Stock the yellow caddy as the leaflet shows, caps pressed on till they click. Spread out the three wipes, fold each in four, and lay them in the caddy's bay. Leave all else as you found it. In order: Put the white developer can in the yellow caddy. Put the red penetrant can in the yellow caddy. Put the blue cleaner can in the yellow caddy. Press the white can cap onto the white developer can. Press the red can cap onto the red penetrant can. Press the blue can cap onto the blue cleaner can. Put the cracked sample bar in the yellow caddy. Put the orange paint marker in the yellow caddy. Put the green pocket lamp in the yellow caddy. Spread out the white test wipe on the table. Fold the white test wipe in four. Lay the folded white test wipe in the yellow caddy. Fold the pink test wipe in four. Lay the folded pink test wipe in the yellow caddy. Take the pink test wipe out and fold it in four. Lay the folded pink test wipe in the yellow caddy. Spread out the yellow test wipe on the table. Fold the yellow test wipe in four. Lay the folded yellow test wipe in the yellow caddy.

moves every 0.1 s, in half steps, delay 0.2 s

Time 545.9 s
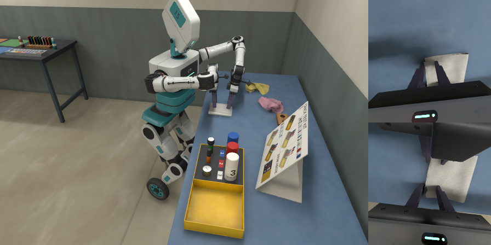C535 R550723624510599498480500402038e528644553 L572723619484599502482499402034e592637690

hold
hold
R500506500500500500490 L501506503503500499490
R502506501500500500490 L501506503503500499490
R502506501502500501497 L501506503502500501490
L500506504502500501496
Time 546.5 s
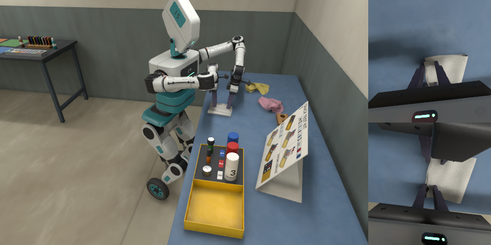C535 R550723624510599498480500402023e528644553 L572723619485599502482500402024e592637689

R500506500
hold
R500506500500500500490 L501506503502500501490
hold
R500506500500500500497 L501506503500500500497
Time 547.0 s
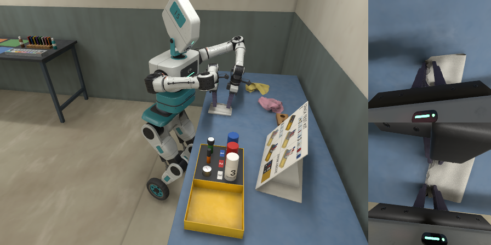C535 R550723624510599498480500402011e528644553 L572723619484599502482500402011e592637689

hold
hold
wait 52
R500504500 L499504502
R500500500 L499500502
R501494498501498498495 L500494500502500501495
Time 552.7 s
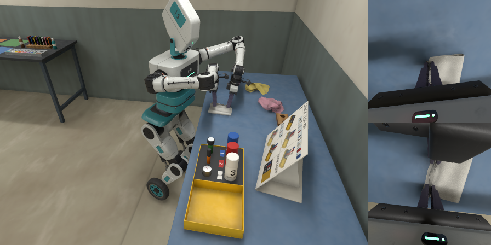C535 R550723624510599498481500402008e527644553 L572723619485599502482499402008e592637690

R500488496 L499486497
R500482493 L500482493
R501478491500498500500 L500480493
R500478488 L499478490
R499476486498498499500 L498476487500498500500
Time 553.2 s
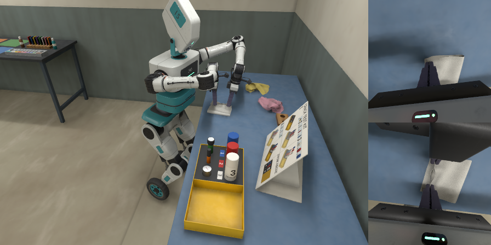C535 R550719623511599499482501402002e526642551 L572719618484599503483500402003e591636689

R498474483 L499474486
R499476481500498500500 L500474484500498500500
R499476481500496500500 L499476481500498500500
R499474481 L499476481500498500500
R498478483 L500476484500498500500
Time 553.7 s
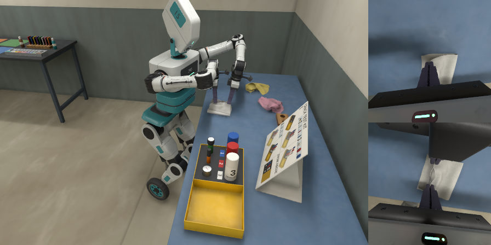C535 R550712618511599499484500401002e524639547 L571712614484599503484500401003e591633686

R499482486500498500500 L498480487500498500500
R499486490 L501488491
R499492495 L500494496500498500500
hold
hold
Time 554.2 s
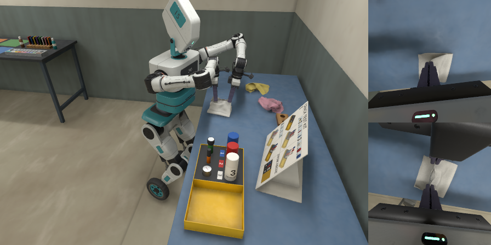C535 R550707615512599499486500401002e522637543 L571708611484599502486500401003e590631683

L500500500
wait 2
R502504501500502500500e499494502 L502504501500502500500
R504508505500504500500 L502508504500504500500
R504514509500506500500 L503514506500506500500
R504520514500508500500 L502520508500510500500
R505522515500510500500 L502522508500512500500
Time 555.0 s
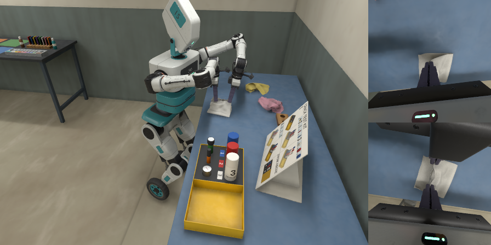C535 R550709616512599498483500402002e522637545 L572709611484599503483500401003e590632683

R507522516501512498500 L502524508500510500500
R505524515501512498500 L503524506500510500500
R504524514500510500500 L503524506498510499500
R503524511500510500500 L501524505498510499500e502504501
R502522508500508500500 L501522505500510500500
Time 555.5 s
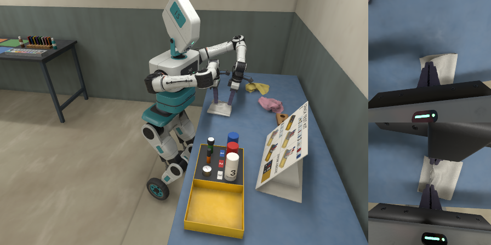C535 R552716620512599497473500404002e525639550 L573716613485599504473500404003e591635684

R503520506500508500500 L501520503500508500500
R502518508500508500500 L501518503500506500500
R501512505 L501512503500506500500
R501506503501502498500 L499506502
hold
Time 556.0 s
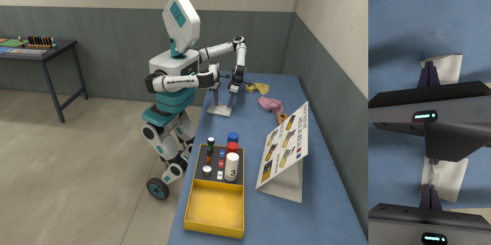C535 R552720622511599496466500406002e527641552 L573720614485599505467500406003e592636684

hold
hold
R500500500499500502528 L502500501500500500527
hold
hold
hold
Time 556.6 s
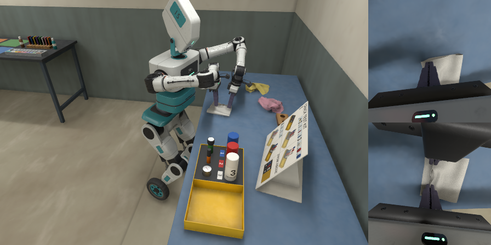C535 R552721622511599496466500406003e527642553 L573721615485599505466500406003e592637684

hold
hold
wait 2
R500498500 L500498500
R500492500 L500492500
R501486503 L499486502
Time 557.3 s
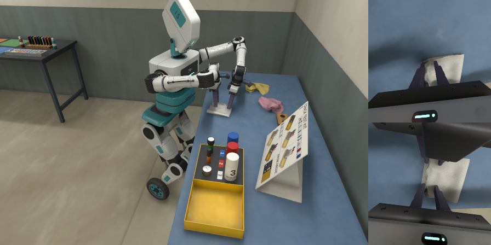C535 R552721622511599496466500406030e527641553 L573721615485599505466500406030e592637684

R501482503 L501482503
R502478504 L502478504
R502474504 L502474504
R500476504 L502476504
R500482504 L501482503
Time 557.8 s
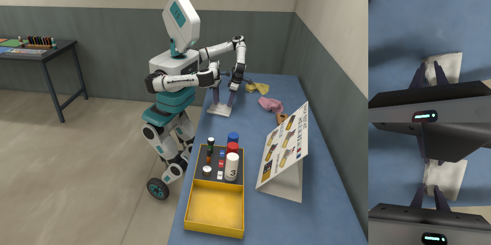C535 R553716623511599496466500406030e527640553 L573716615485599505466500406030e592635685

R502490501 L501490503
R502494501 L501494503
hold
hold
hold
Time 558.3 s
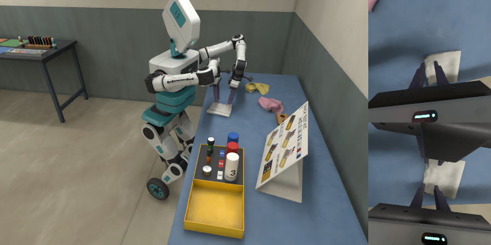C535 R553712623511599496466500406030e526638554 L573712616485599505466500406030e591633686

R499502495500500500540 L499502495500500500540
R494502490500500500540 L494504490500500500540
R491506483500502500540 L492506482500500500540
R489508475500502500540 L489508475500500500540
R487510471500500500540 L488508470500502500536
R487510471500500500520 L488510470
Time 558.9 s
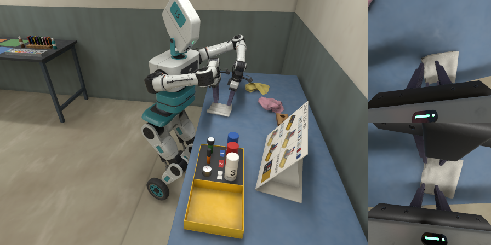C535 R551713620511599496465500406053e525638550 L572714612485599505466500406059e591634682

R489512475 L487512474
R491514481 L491514481
R494514487 L495514488
R497514494 L499514495
R499512497 L499510497
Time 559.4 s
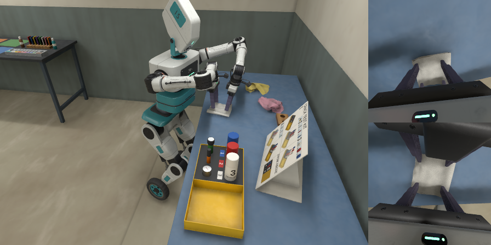C535 R548717614512599496465500406073e523639544 L569717606485599506465500406074e592635675

L500506500
R500502500 L500504500
hold
hold
hold
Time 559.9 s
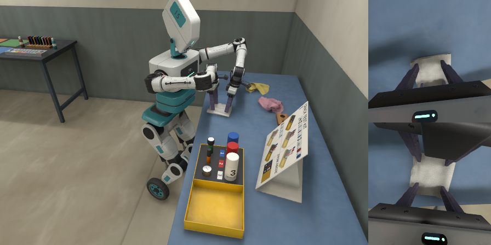C535 R548719613511599496465500406073e523640544 L569719606485599505465500406074e592636675

R500502500 L500502500
R500506500 L500504500
R500510500 L500508500
R499510502 L500512500
R499512502 L500512500
R500512500 L500512500
R500512500 L500512500
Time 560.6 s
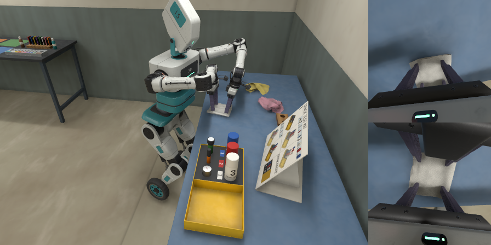C535 R548721614511599496465500406073e523641544 L569721606485599505465500406074e592637674

R500512500 L500510500
L500508500
R498508499 L500506500
L500506500
hold
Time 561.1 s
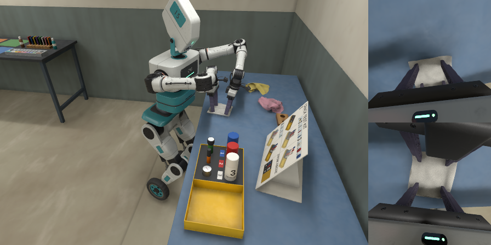C535 R548723614512599496465500406073e524642545 L569723606485599506465500406074e592638674

hold
R500508500502502501490 L500506500500500500490
R501508498502502501490 L500506500500500500490
R498508499502500501490 L500506500499500502490
R498508499500500500490 L500506500499500502490
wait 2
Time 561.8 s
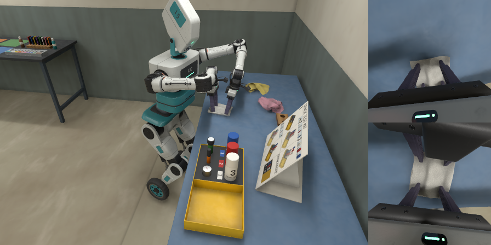C535 R548723614512599496465501406064e524643544 L569723606485599505465500406059e592638674

hold
hold
R498508499499500502490 L500506500500500500490
hold
R499508497500500500497 L500506500499500502497
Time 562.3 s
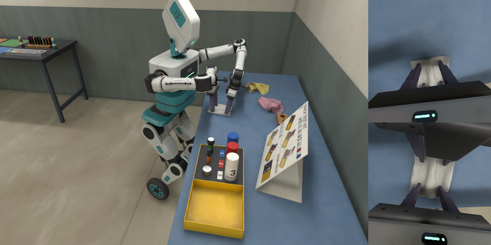C535 R548723614512599496465500406049e524643544 L569723606486599506465500406049e592638674

hold
R499508497499500502490 L502506501500500500490
hold
R500508500500500500497 L500506500501500503497
hold
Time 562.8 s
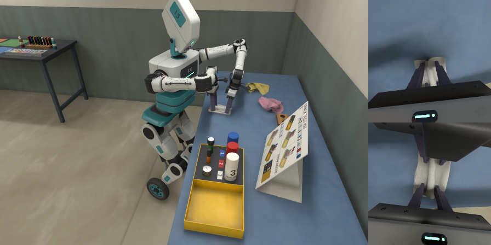C535 R548723614511599496465500406037e524643544 L569723606486599506465500406036e592638674

R499508497499500502490 L500506500500500500490
R499508497499500502490 L500506500500500500490
R498508499500500500495 L500506500500500500497
hold
hold
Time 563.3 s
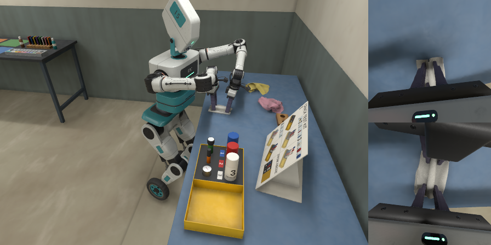C535 R548723614512599497465501406022e524643544 L569723606486599506465500406022e592638673

hold
R499508497499500502490 L502506501499500502490
R499508497499500502490 L502506501499500502490
R498508499499500502494 L500506500500500500495
hold
hold
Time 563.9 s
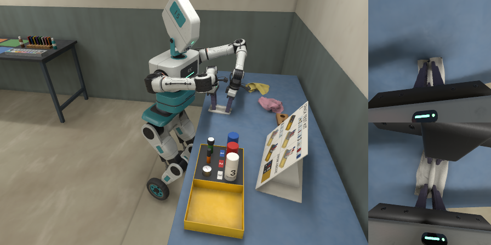C535 R548723614512599496465501406011e523643544 L569723606485599505465500406014e592638674

hold
L502506501
R500508500500500500496 Le499496502
R500508500500500500508
hold
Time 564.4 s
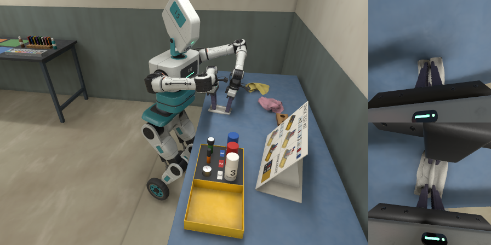C535 R548723613512599496465501406008e523643544 L569723606486599506465500406009e592637674

R502500501 L502500501
hold
R500502500
L500502500
hold
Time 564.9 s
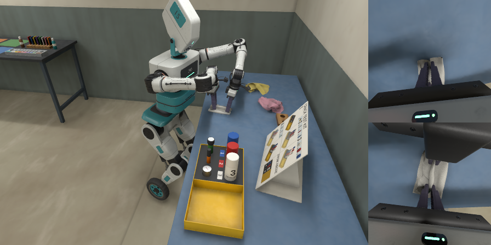C535 R549722614512599496465501406009e524643544 L569723606486599506465500406009e592637674

hold
R500502500500500500491 L500502500500500500491
L500500500
hold
R500500500 L501498498
R500500500 L503498499
R500496500 L503494499
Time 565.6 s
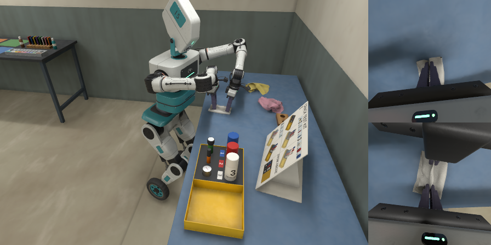C535 R549722614512599496465501406004e523642544 L569722606485599506465500406004e592637673

R500492500 L500490500
R498488499 L500488500
R501486498 L501486498
R501482498499498502500 L503482499500498500500
R501478498 L503478499
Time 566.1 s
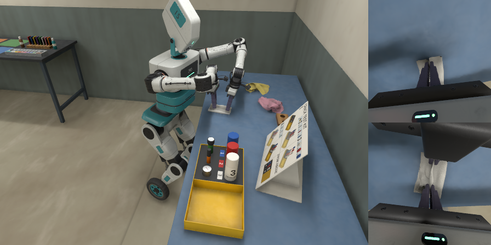C535 R549720613512599496465501406004e523641544 L569720606486599505465500406004e592636674

R502474497500498500500 L503476499500498500500
R502474497498496499500 L503474499500498500500
R502476497 L503474499500496500500
R501476498500498500500 L503476499
R502478497500498500500 L504478498500498500500
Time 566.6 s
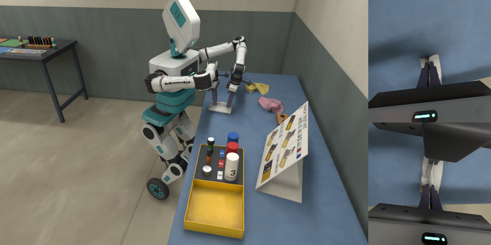C535 R549713613512599496467500406004e522638543 L570713606485599505467500405004e591633675

R502480497500498500500 L503480499500498500500
R501488498 L502488501
hold
hold
hold
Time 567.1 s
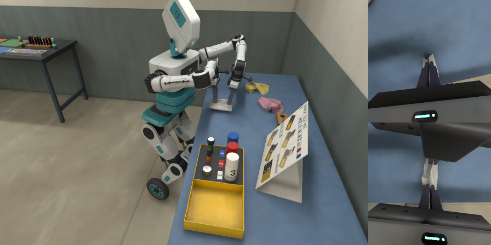C535 R550709612512599496468500405004e521636543 L570709605485599505469500405004e590631676

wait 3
R502494497500496500500 L502494497500496500500
R505486491500492500500 L506486494500494500500
R509474484500488500500 L511474493500490500500
R510464478500486500500 L515464490500484500500
R513460473500484500500 L516458488500482500500
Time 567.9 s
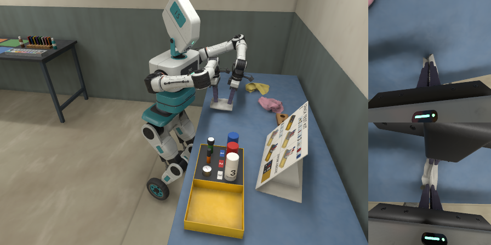C535 R551706610512599497474500404004e520635541 L572706604485599504473500404004e590630676

R516458472500482500500 L517458487500482500500
R516458472499480502500 L518460485502480501500
R519458472500478500500 L520460486500478500500
R523462469500476500500 L521462487501476498500
R525464468500474500500 L525464489501474498500
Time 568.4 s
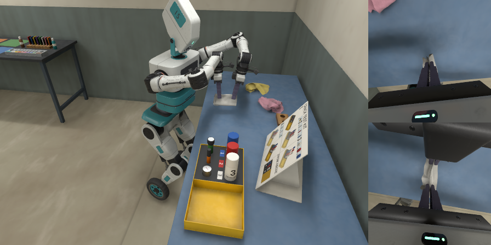C535 R555694603512599499491500400004e515633535 L576694601484599501492500400004e588626675

R525466468498474499500 L525466489500474500500
R527468469498472499500 L525468489500474500500
R527468469500472500500 L525468489500472500500
R527470469500474500500 L525468489500472500500
R526472471498476499500 L522472490500476500500
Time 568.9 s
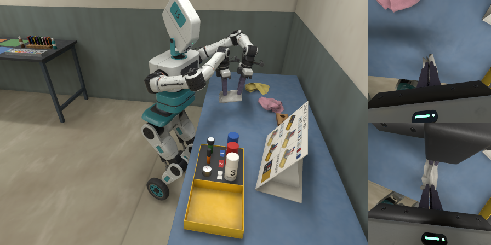C535 R562685594512599502517500401004e513633532 L583685598485599497517500401004e586622674

R521476475498478499500 L519476491500480500500e491484495
R515482483500486500500 L515482495500486500500
R508490491500492500500 L508490498500492500500
R505496496
L503498499501498498500
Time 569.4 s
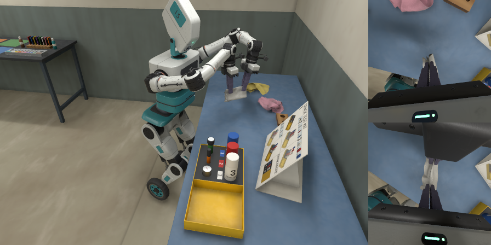C535 R567679588511599504533500406004e512633531 L588679596485599495533500406004e585619673

hold
L500500500
hold
hold
R497500501
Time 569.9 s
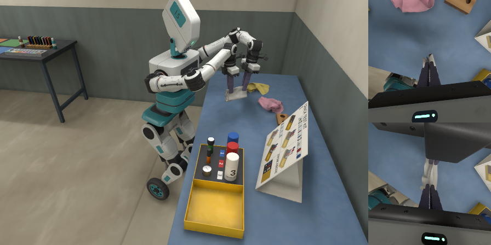C535 R568679588511599504534500406004e512633531 L588679596486599495534500406004e584619672

hold
hold
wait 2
B500500499
B500500494
B500500486
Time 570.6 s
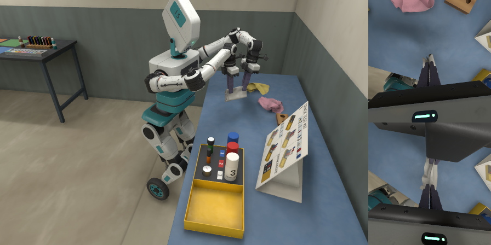C535 R567679588511599504533500406004e512633531 L588679596485599495534500406004e584619672

B500500477
L499500497500500500500 B500500470
R498500499 B500500463
B500500456
B500500449
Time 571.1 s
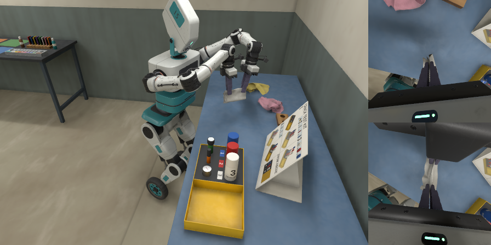C535 R563679581512599503526500403004e502633528 L584679587485599496526500403004e587619662

R498500499 B500500444
B500500438
L500500500 B500500433
R498500499 B500500429
B500500426
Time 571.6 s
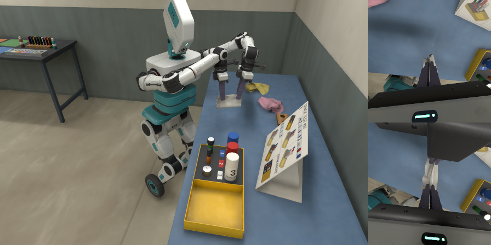C535 R550679564512599501505500400004e477633525 L572679565484599500505500400004e590619636

L500500500 B500500423
B500500420
B500500419
B500500418
B500500418
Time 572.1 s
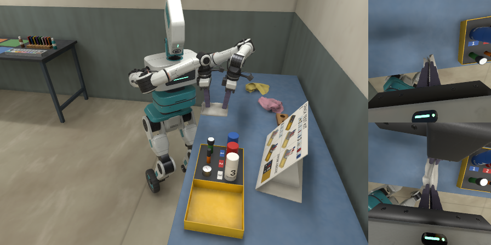C535 R528679547512599498479500402004e451633527 L550679542485599504479500402004e587619609

B500500419
B500500422
B500500424
B500500427
B500500431
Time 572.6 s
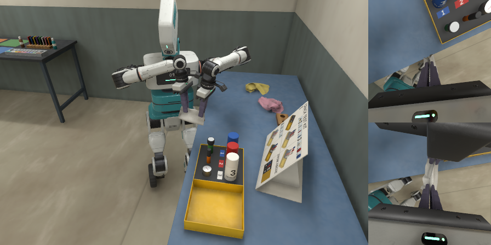C535 R496679534511599494447500415004e414633543 L514679522487599509447501415004e570619570

B500500435
B500500440
B500500446
B500500453
B500500459
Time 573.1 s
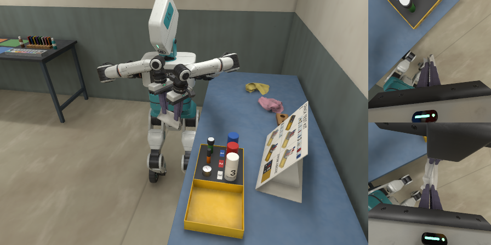C535 R470679532509599491428500431004e393633561 L484679516490599511428501431004e552619549

B500500466
B500500474
R503500499 L503500499 B500500481
B500500489
B501500496
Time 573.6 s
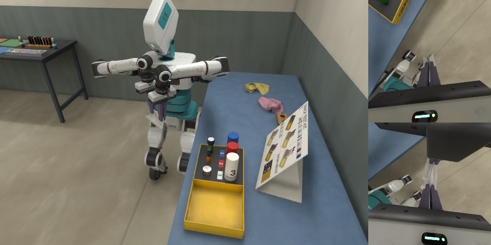C535 R456679534507599490419500441004e385633571 L469679516491599513419500441004e541619541

B507500500
B518500501
B529500500
B539500500
B548500500
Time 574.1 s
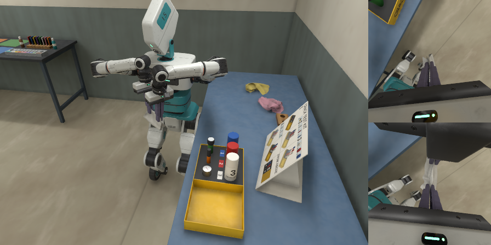C535 R454679530507599490418500442004e383633565 L466679512491599512418500442004e539619534

L501500498 B555500500
B560500500
B564500500
B565500500
B565500501
